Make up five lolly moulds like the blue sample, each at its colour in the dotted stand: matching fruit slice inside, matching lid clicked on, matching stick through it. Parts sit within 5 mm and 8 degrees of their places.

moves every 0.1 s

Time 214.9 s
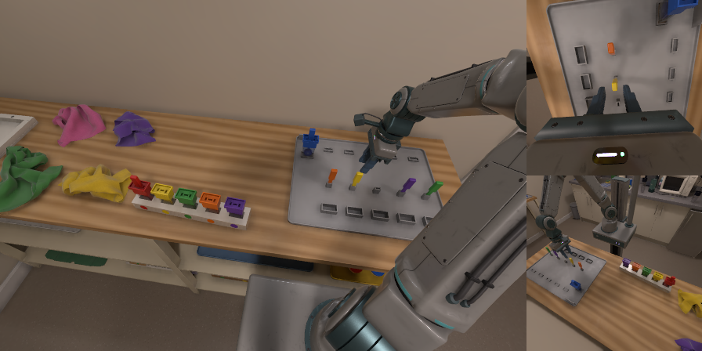C552 R575641369485599502516501599032e579532297

R500503500
hold
hold
hold
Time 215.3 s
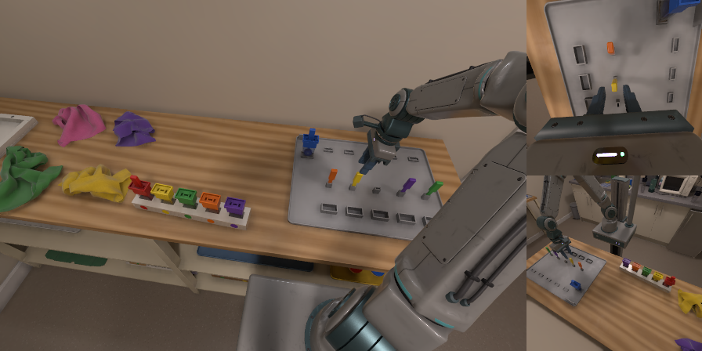C552 R575642369485599502516500599032e579532297

R500507500
R501515499
R501523499500499500500
R501525499
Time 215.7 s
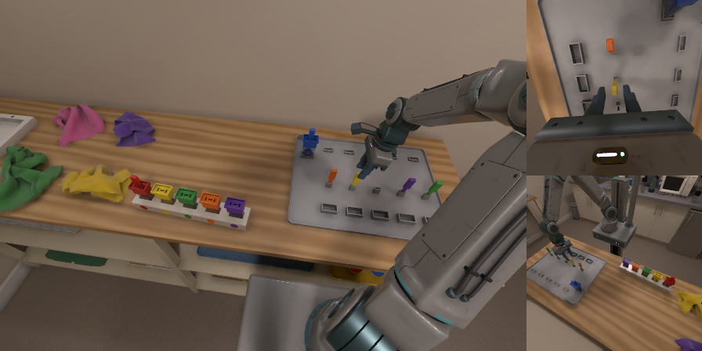C552 R575649368485599502515500599032e581534300

R500520499
R500512500
R500505500
hold
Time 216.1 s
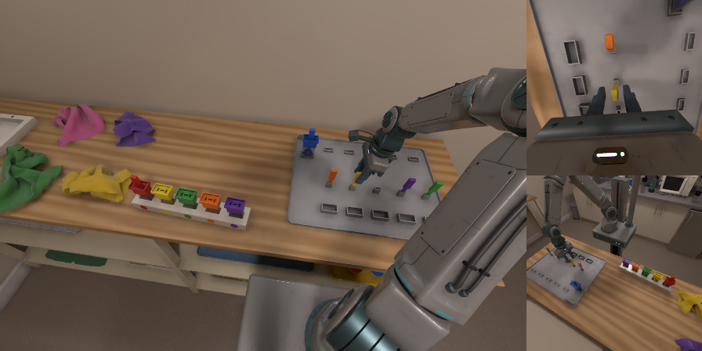C552 R575654368485599502515500599032e583537303

R500500500
R500500500500500499468
hold
hold
hold
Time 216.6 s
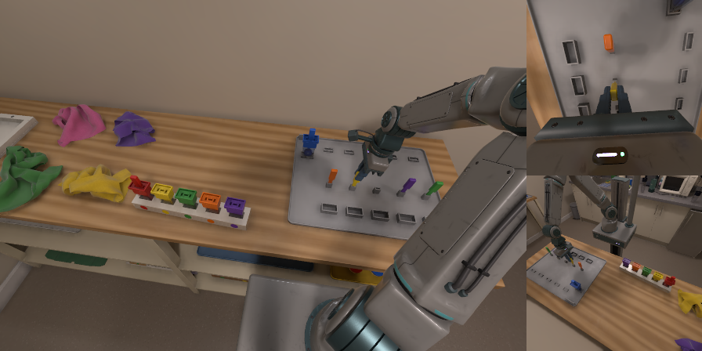C552 R575653369486599503515499599011e582536303

hold
hold
R500496498
R500489498
R500480498
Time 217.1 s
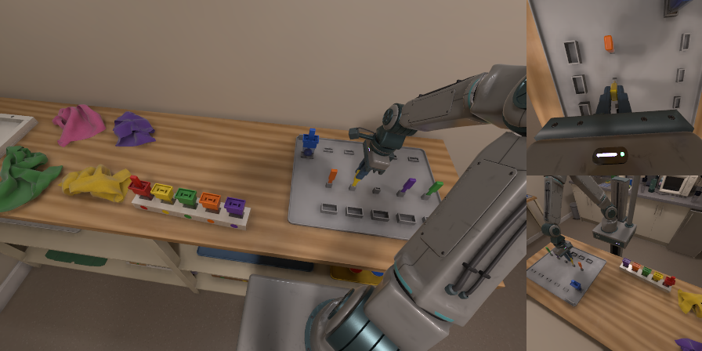C552 R575650369486599503515499599011e581535302

R499472498499500501500
R493461498
R486454499
R472457498
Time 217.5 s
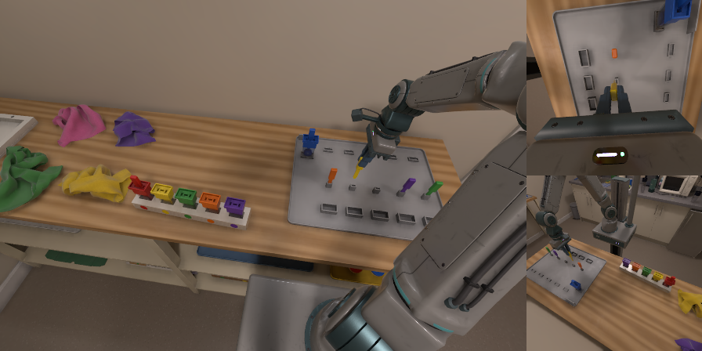C552 R571633368486599502515500599011e576529295

R460465496
R452475495499501500500
R448483495
R445490495
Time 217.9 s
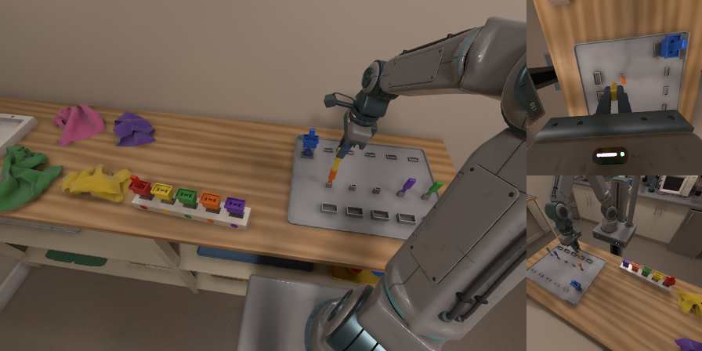C552 R549624366486599502516500599011e564523289

R445495495500501501500
R445496495
R445497494
R444497494
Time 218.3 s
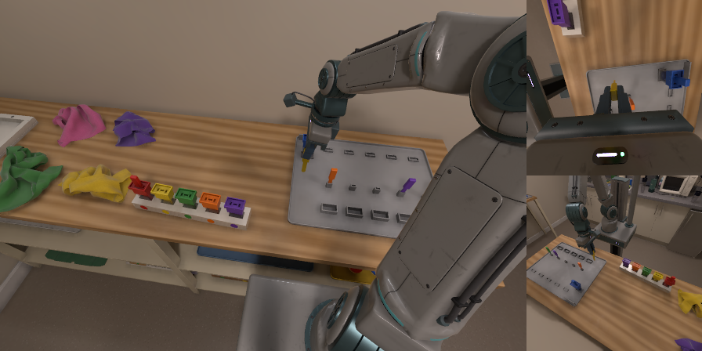C552 R525622363486599502517500599011e555521289

R444497494499501501500
R445497494
R445498495
R444497495
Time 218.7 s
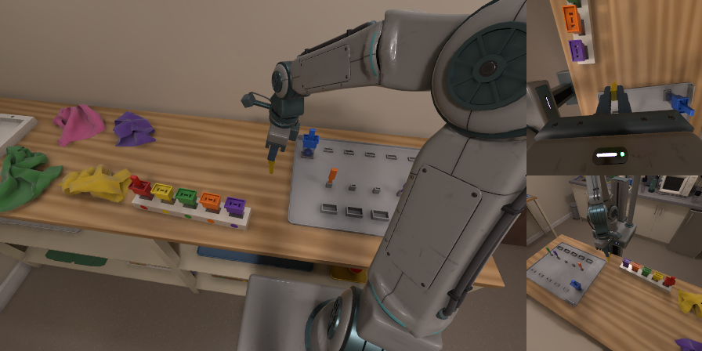C552 R501621361485599502518501598011e548521293

R444497494500501500500
R445497494e485507516
R445498494
R445498494
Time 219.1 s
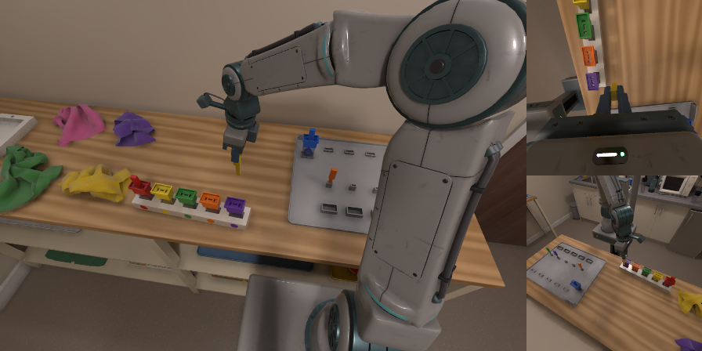C552 R477620359485599502519501598011e541524299

R444497494499501501500
R445497494
R445498495
R445499494
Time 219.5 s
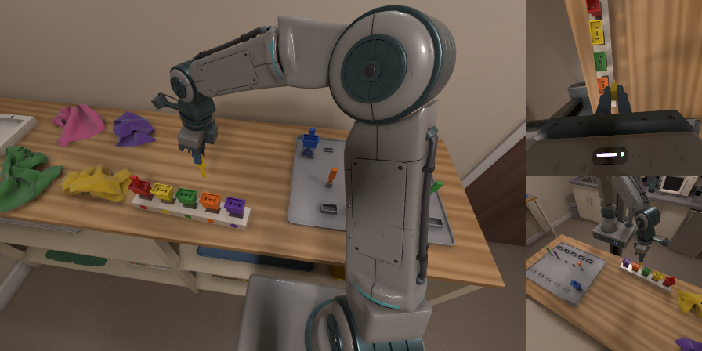C552 R453619356485599501520502598011e530529307

R444499494500501500500
R445500494
R446503494
R453508495
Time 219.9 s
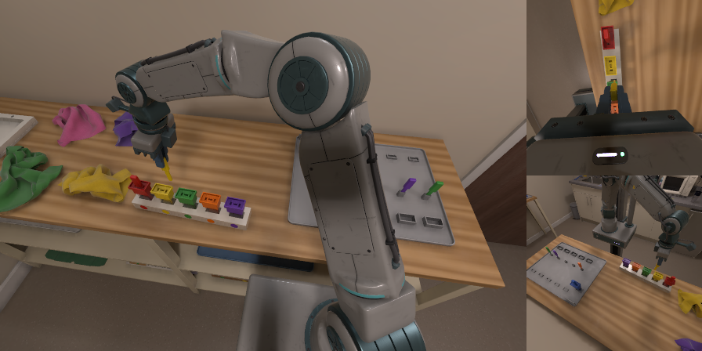C552 R430619354485599501521502598011e514536313

R463513496
R479517498
R493517499
R501512500
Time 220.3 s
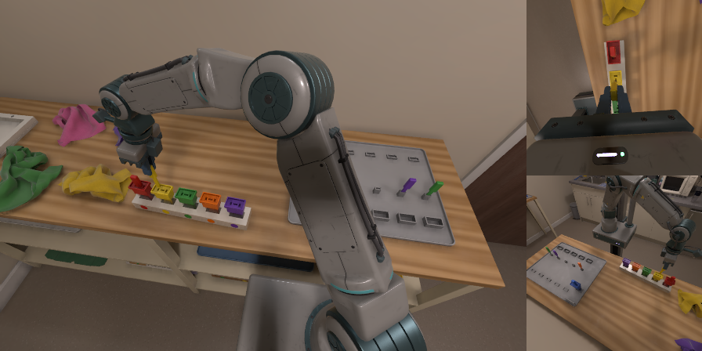C552 R422626353485599501521502598011e506542316

R501507499
R500503500
R500501500
R501500500
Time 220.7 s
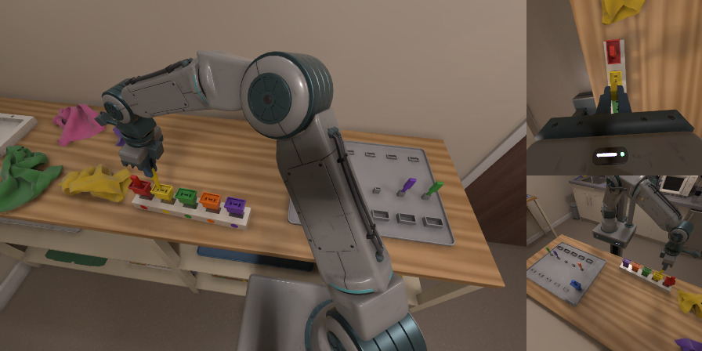C552 R422628353484599501521502598011e506543317

hold
hold
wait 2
R501503501
R501507502
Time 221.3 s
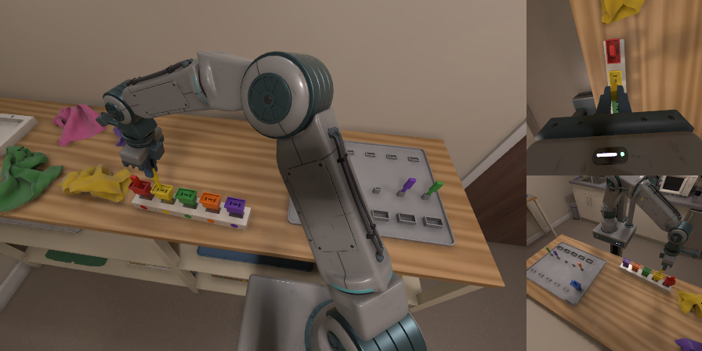C552 R422628353485599501521502598011e506543317

R501509502
R501509501
R501508500
R501506500
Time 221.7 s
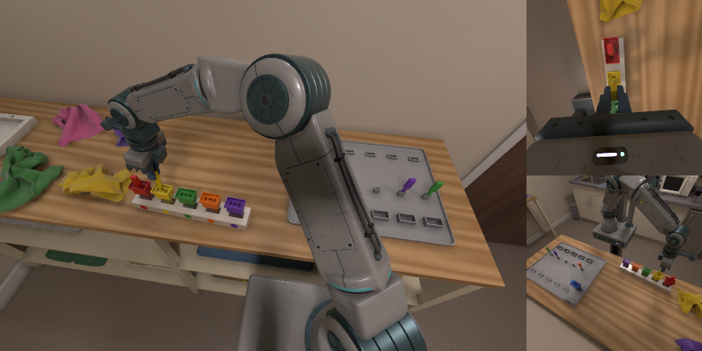C552 R422632354484599501521502598011e505544318

R500504500
hold
hold
hold
R500505499
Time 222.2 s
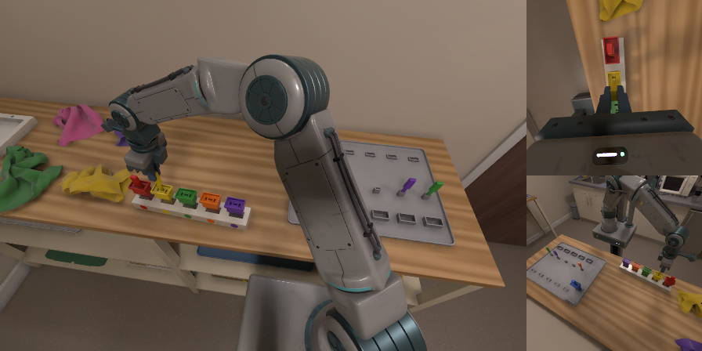C552 R422633354484599501521502598011e505544318

R500511499
R500518500
R500521500
R500518499
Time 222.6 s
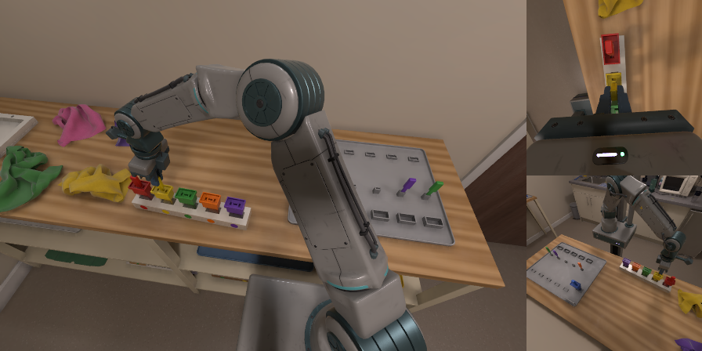C552 R422640354484599501521502598011e504547320

R500512499
hold
R501502500
hold
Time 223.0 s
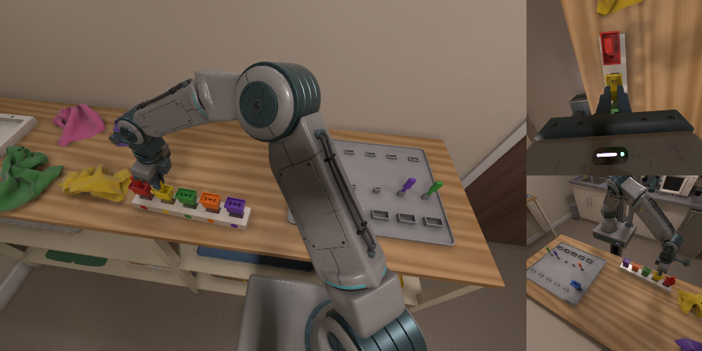C552 R422642354484599502521502598011e503548320

hold
R500502500500500500521
hold
hold
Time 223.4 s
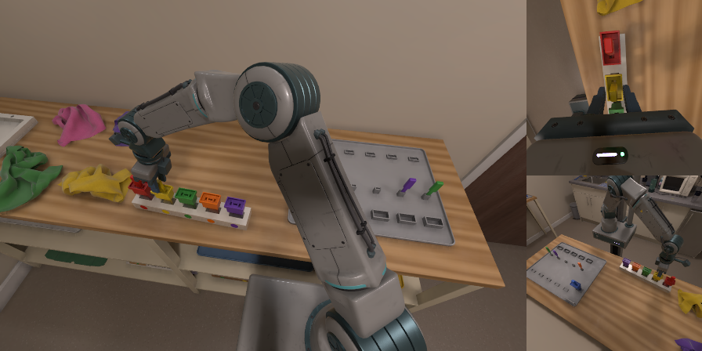C552 R422643354484599502521502598032e503548320

hold
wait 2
R500495500
R501490500
R501483500
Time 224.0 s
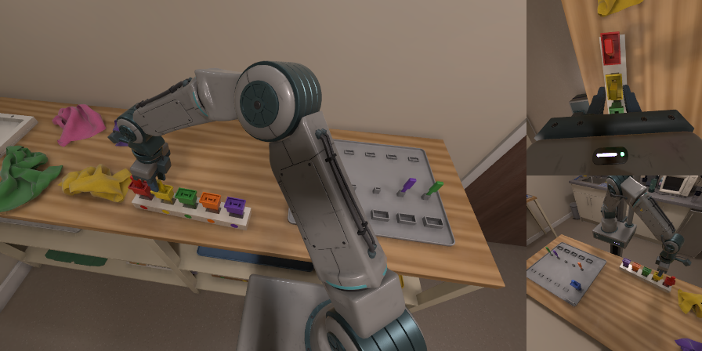C552 R422641354484599502521502598032e503547320

R503479500e508493498
R519478501
R538481502
R550486501
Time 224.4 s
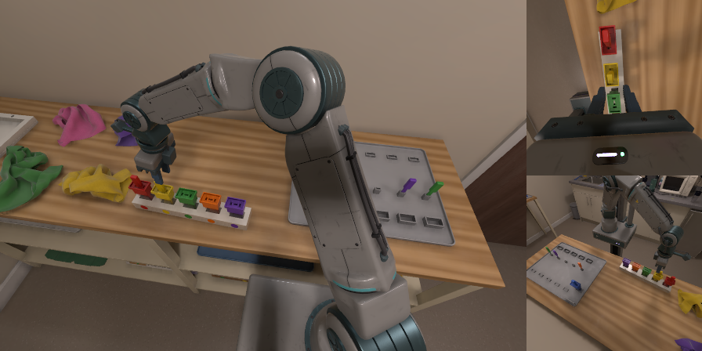C552 R430632354484599502521501598032e512541317

R554493501
R555497502
R556498502
R556499501
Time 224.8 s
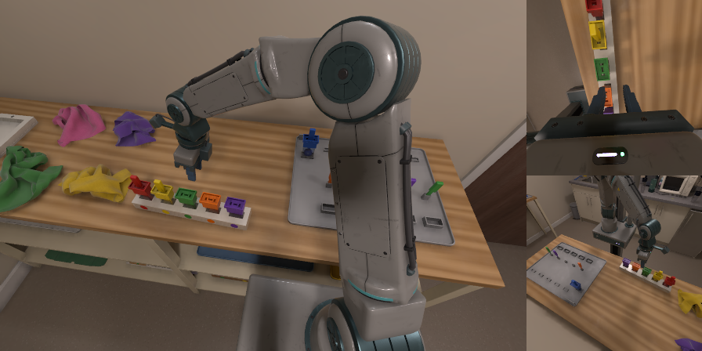C552 R454630355484599502520501598032e527531311

R556499501500499500500
R556499502
R556499502
R556500502
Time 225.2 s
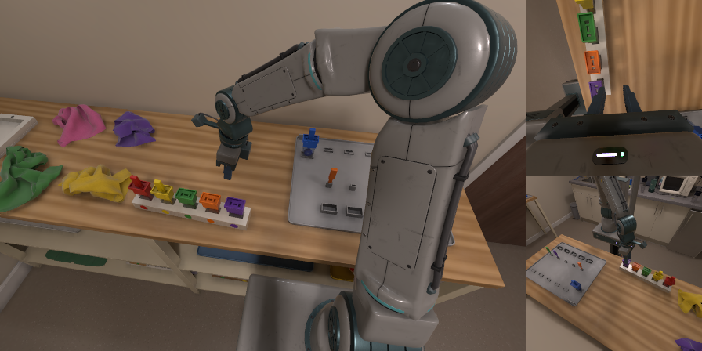C552 R478630355484599502520501598032e540525303

R555500502
R556500502
R556500501501499499500
R556499501
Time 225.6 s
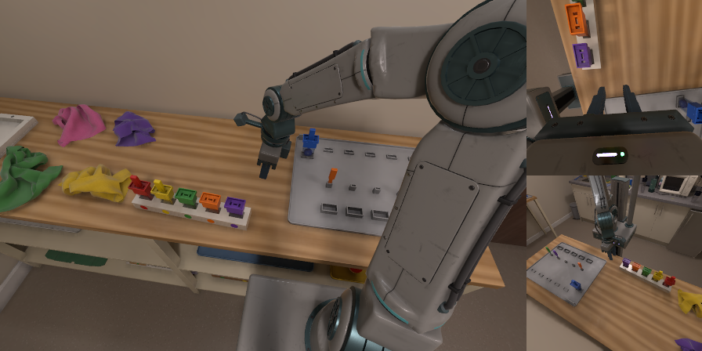C552 R502631356485599502519501598032e550522294

R556499502
R556500502
R556500502
R555500501500499500500
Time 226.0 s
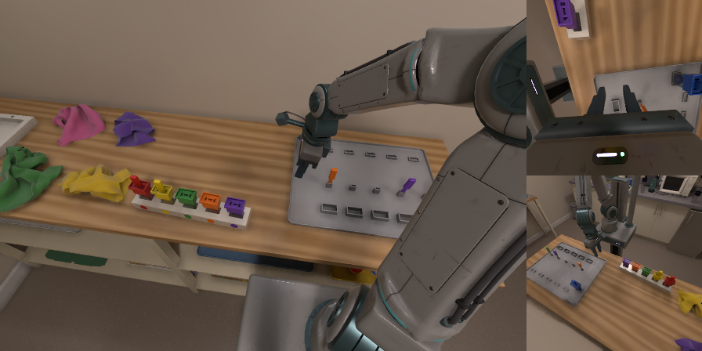C552 R527630356485599502518501598032e557520288

R555500501
R556501502
R556501502500500499500e521504495
R556500502
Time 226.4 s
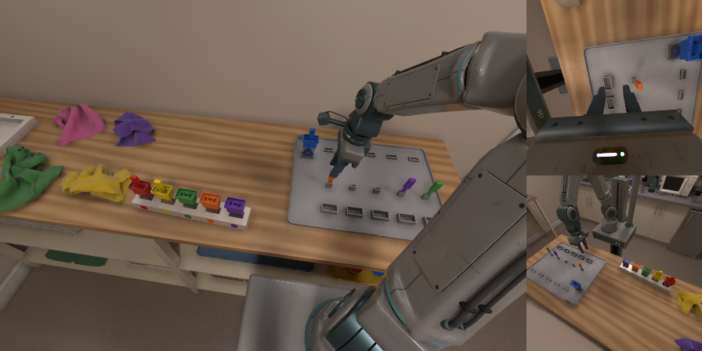C552 R551630357485599502518501598032e565521285

R556500501
R556500502501499499500
R556501502
R556501502
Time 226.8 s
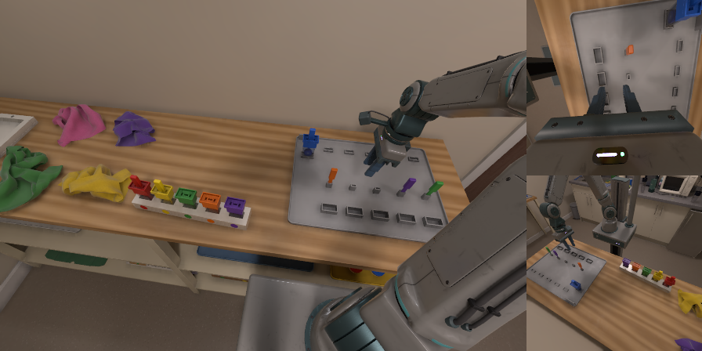C552 R575630358485599503517500599032e574524284

R556500501
R555500501
R556501501500499500500
R556501502
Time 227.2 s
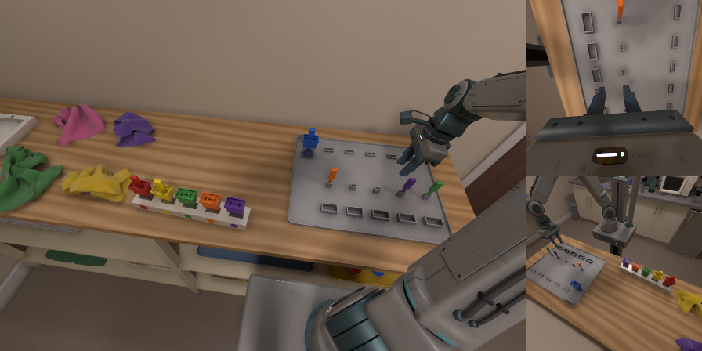C552 R599630358485599502516500599032e585529285

R556502502
R555503502500500499500
R554506501
R548511501
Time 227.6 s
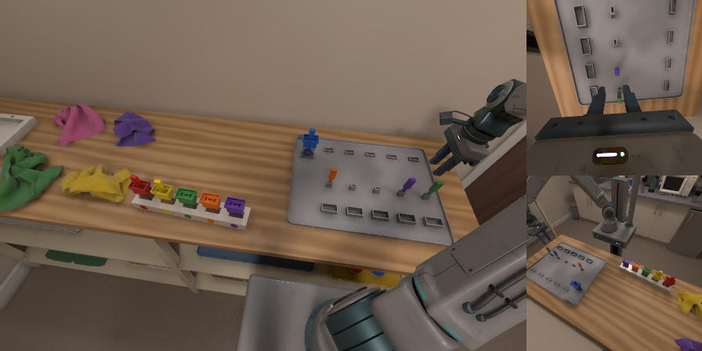C552 R623631359485599502516500599032e597538287

R539516501
R522519501
R506520500
R499514501
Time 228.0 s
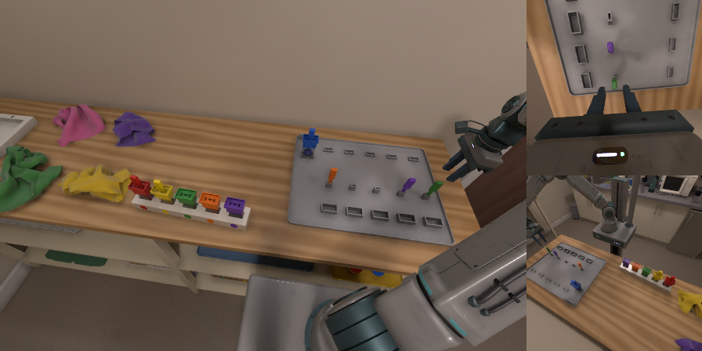C552 R634639359485599502516500599032e603545289

R499508500
hold
R500501500
hold
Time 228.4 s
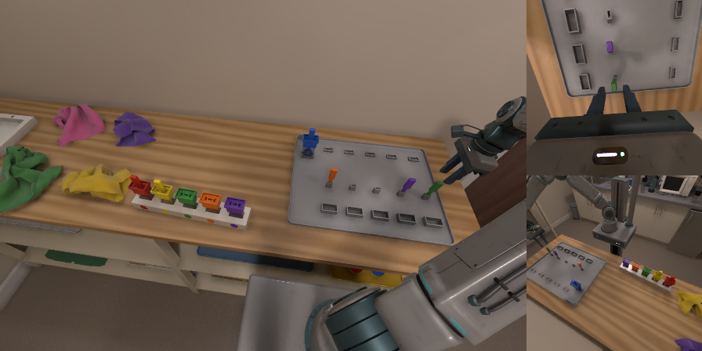C552 R634641359485599502516500599032e604546289

hold
R499507499500499500500
R498515499
R499523500500499500500
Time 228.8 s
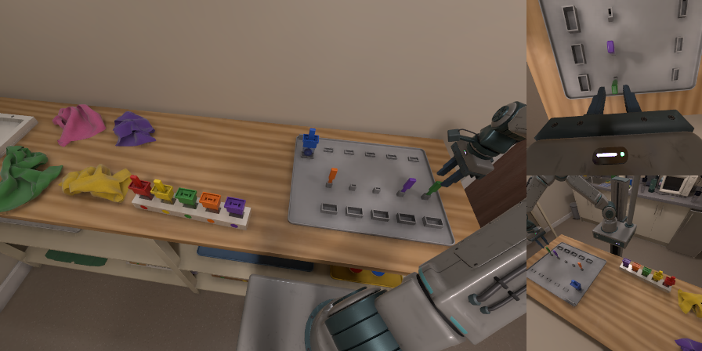C552 R634646359485599502515500599032e605547290

R500526500e510512503
R500520500
R500512499
R499505500
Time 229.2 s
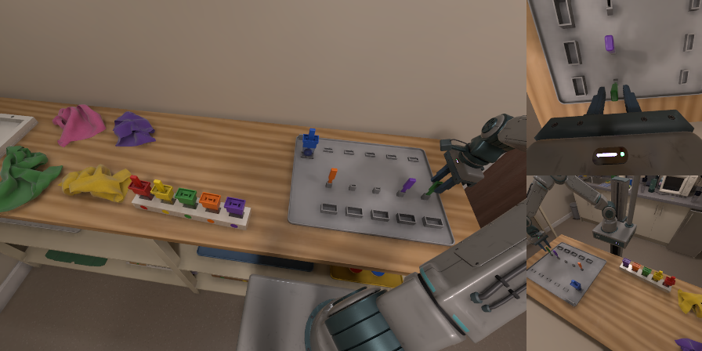C552 R634653359485599502515500599032e608551291

R500502500
hold
R500500500500500500468
hold
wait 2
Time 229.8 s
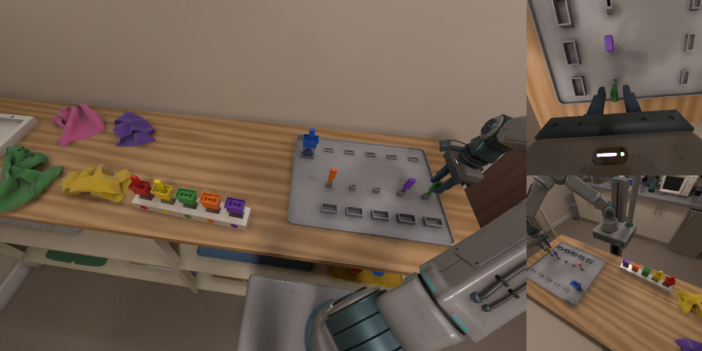C552 R634654359485599502514500599032e608551291

hold
hold
hold
hold
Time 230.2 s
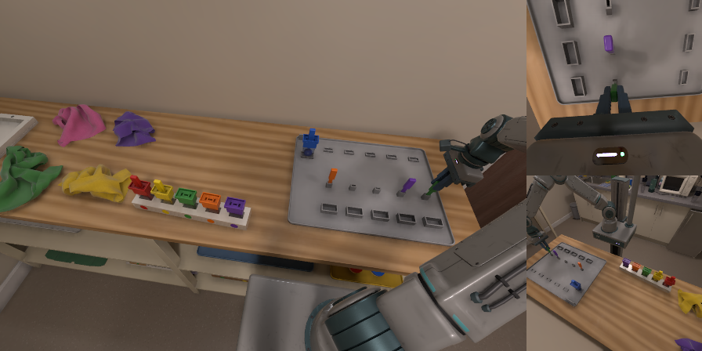C552 R634654359485599503514500599011e608551291

hold
hold
R500495499
R500489499
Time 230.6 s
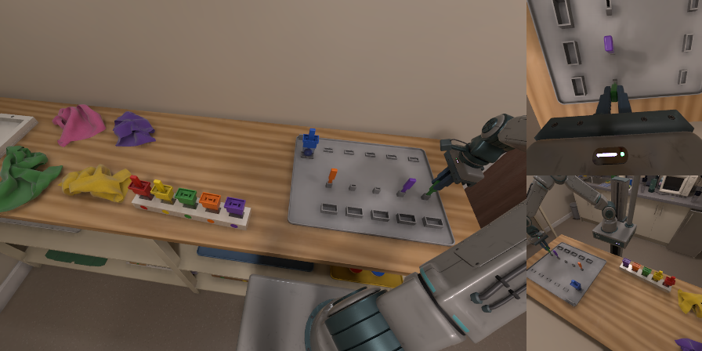C552 R634652359485599503514500599011e608551291

R500480499
R499471499
R496460499
R490453500
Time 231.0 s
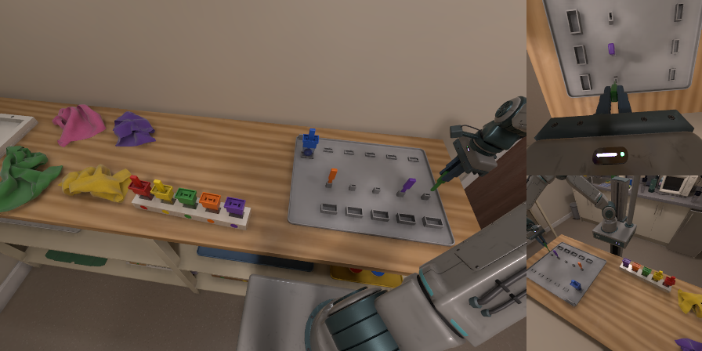C552 R632638359485599502515500599011e604545289

R480453500
R469458499
R459468498
R452477497
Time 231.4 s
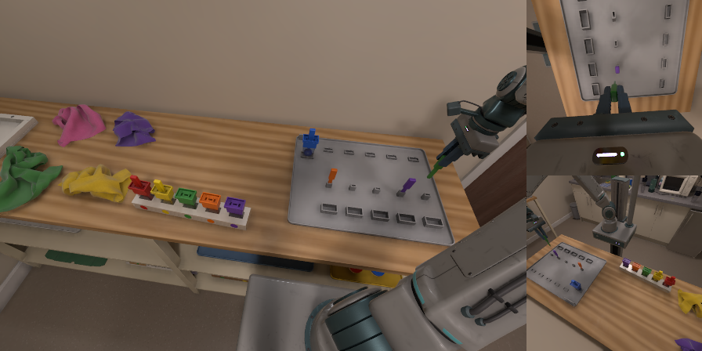C552 R618622358486599502514500599011e593534284

R448485497500501501500
R447491498
R446496498
R446498497
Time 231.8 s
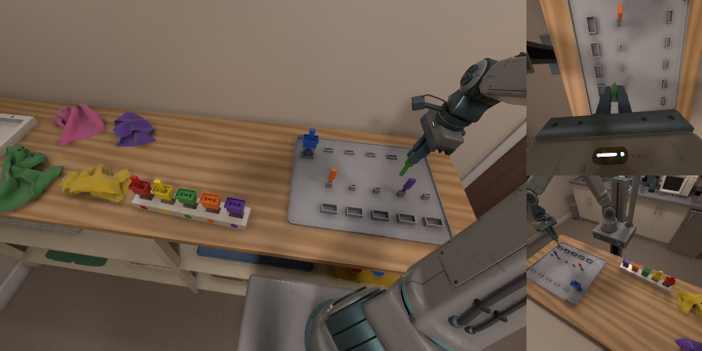C552 R594619357485599502515500599011e579525281

R445499497
R446499497500501501500
R446499497
R446498497
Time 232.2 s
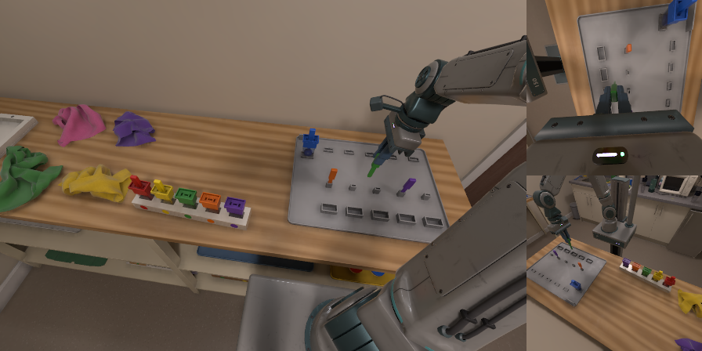C552 R571619356485599503516500599011e567520279

R445498497
R446499497499501500500
R446499498e484496498
R446499497
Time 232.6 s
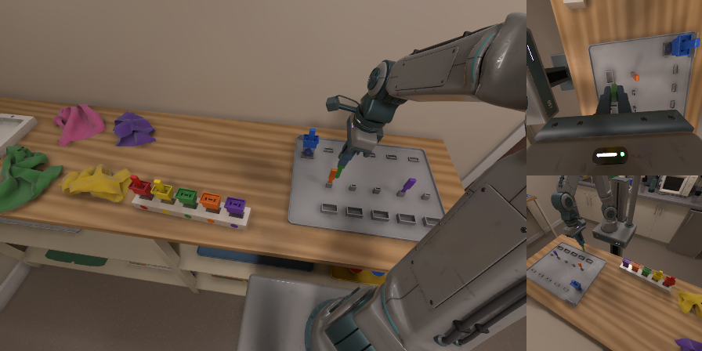C552 R547619355486599502517501598011e558518277

R446499497500500501500
R445499497
R446499497
R449499497500500501500
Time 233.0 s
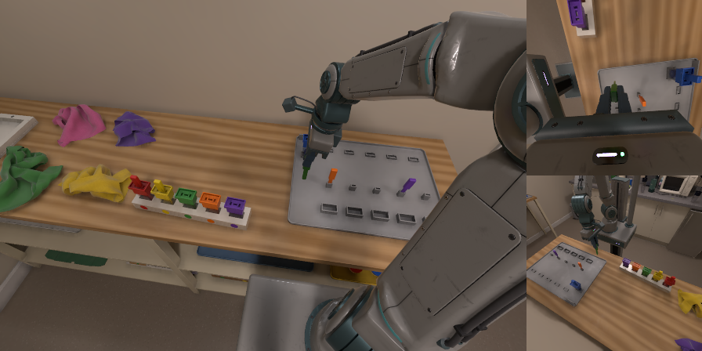C552 R524618353485599502517501598011e551517278

R468499498
hold
hold
hold
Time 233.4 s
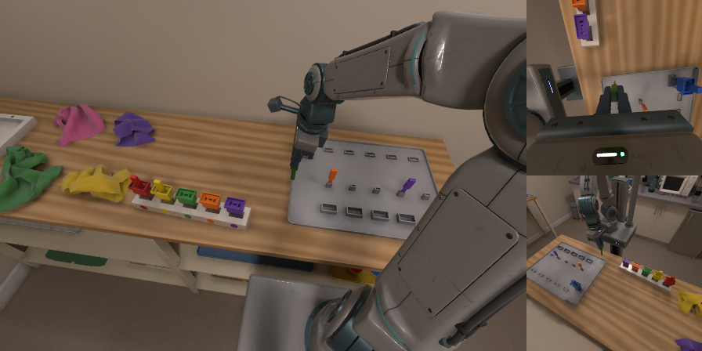C552 R519618353484599502517501598011e550517279

hold
R500500500
R488500499
R466500498499501500500
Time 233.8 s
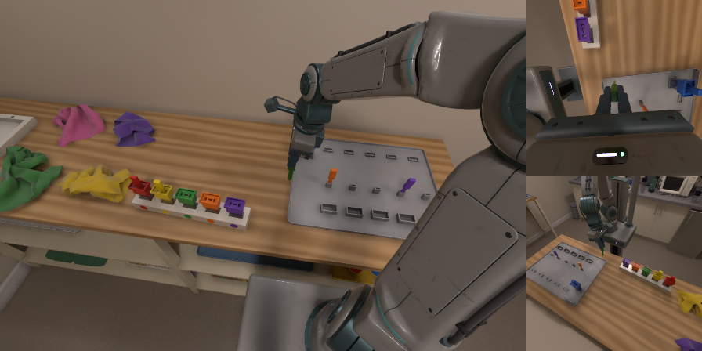C552 R515618353484599502518501598011e550517280

R449499498
R444499498
R445499497
R446500496
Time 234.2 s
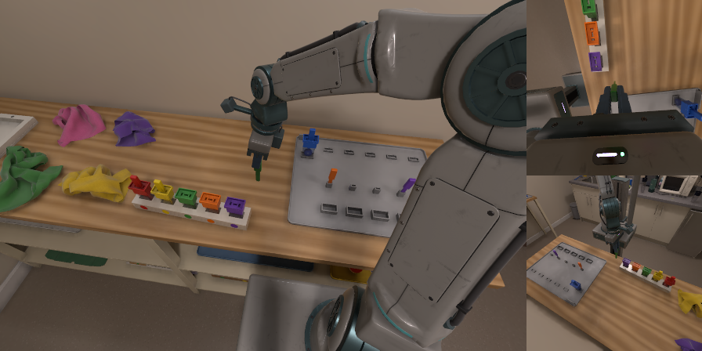C552 R491618352485599502518501598011e547519287

R446500496500501501500
R446500497
R445500497e483512528
R445500497
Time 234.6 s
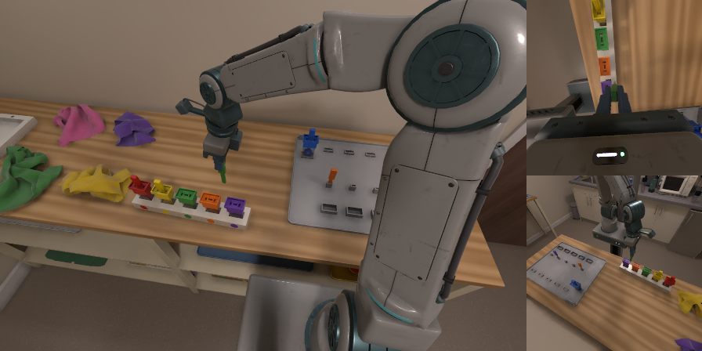C552 R468618350484599502519501598011e540523298

R446501497
R446503497500500500500
R450508497
R458513497
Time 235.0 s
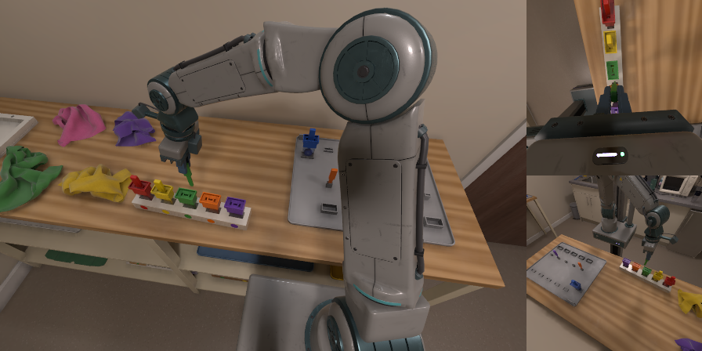C552 R445620349484599502519501598011e528530308

R472516498
R488518499
R499515500
R502509500
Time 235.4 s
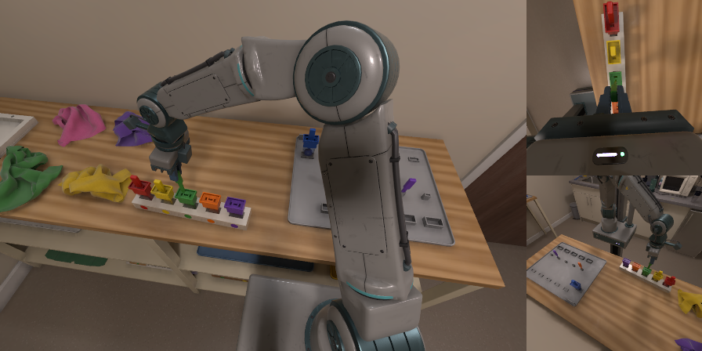C552 R440627349484599502519501598011e522534313

R501505500
hold
R500501500
hold
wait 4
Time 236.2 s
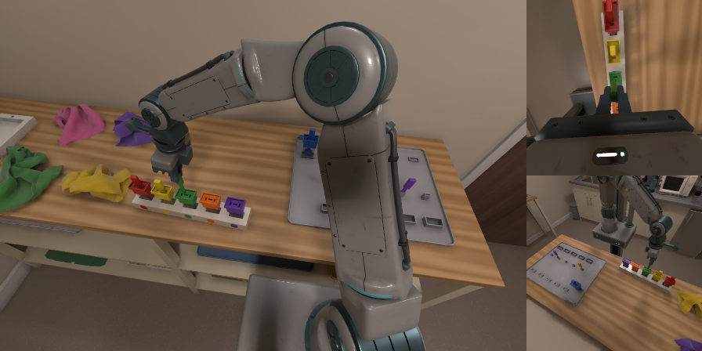C552 R440628349484599502519501598011e521534313

R501503501
R502507501
R501509501
R501509500
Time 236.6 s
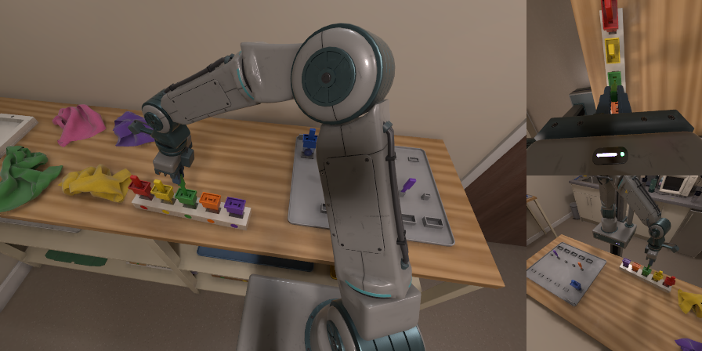C552 R440631349484599502519501598011e521535314

R500508500
R500507500
hold
hold
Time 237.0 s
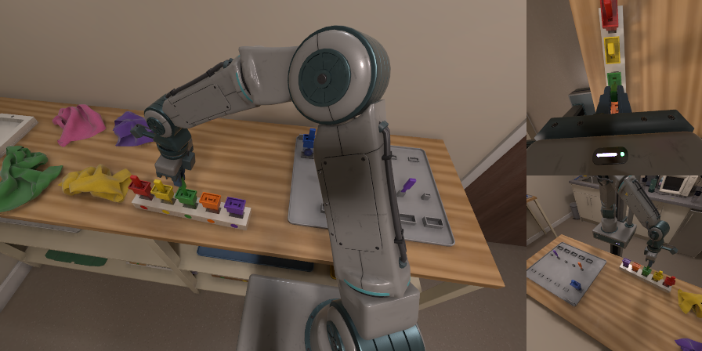C552 R441633349484599502519501598011e520536315

hold
R500505500
R500512500
R500519499
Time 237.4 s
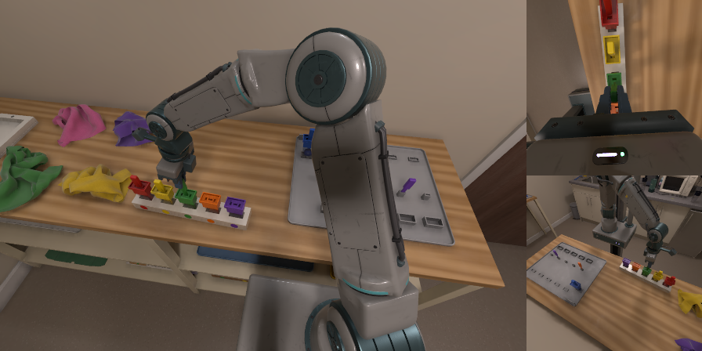C552 R440637349484599502519501598011e520537316

R500521499
R500518500500501500500
R500511500
R500505500
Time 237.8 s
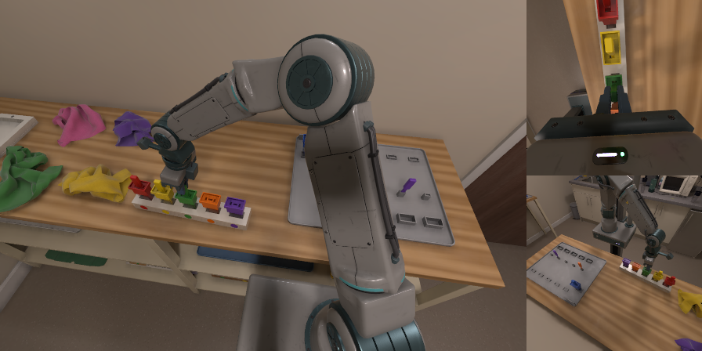C552 R440643349484599502520501598011e518539318

hold
hold
R500502499499500500521
hold
